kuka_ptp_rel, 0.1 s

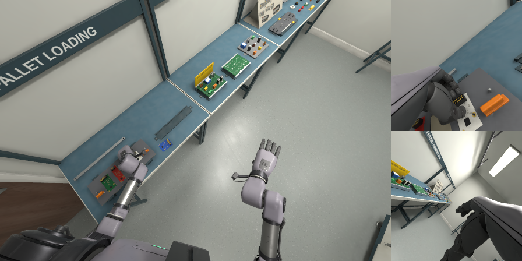R joints -25 8 135 152 45 -158, 418 -251 267, 50 -33 -80, 83 -10 56, 96, tips 15 -12 123, 26 105 124, 5 106 125, -16 106 122, -40 102 103. L joints -22 12 93 -29 -56 78, 308 430 43, 1 3 -100, -53 -85 -4, 28, tips 15 -25 124, 22 -67 126, 5 -68 125, -11 -41 61, -27 -38 57. Torso joints 676. Base. Camera 215 12 913, 35 8 -93, 22 -98 0

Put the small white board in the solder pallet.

L: PTP_REL {A1 -0.63, A2 0.44, A3 2.48, A4 1.06, A5 -1.26, A6 -1.52}
L: GRIP(31.1)
